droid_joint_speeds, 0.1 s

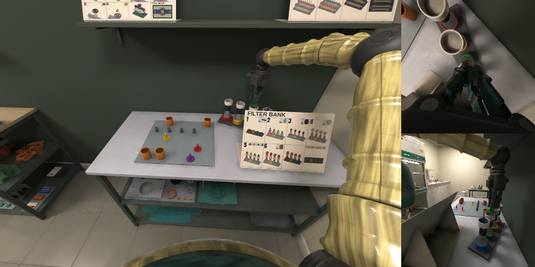R joints 128 39 28 65 -47 -74 -5, 887 -536 218, 0 0 -100, 15 -99 0, 10. Torso joints 636. Base. Head -13 40. Camera 133 -20 644, 75 -17 -64, -22 -98 0

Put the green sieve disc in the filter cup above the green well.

[-0.01, 0.00, -0.01, 0.01, 0.00, 0.02, 0.01, 1.00, 0.000, 0.000, 0.000, 0.00, 0.00, 0.00]
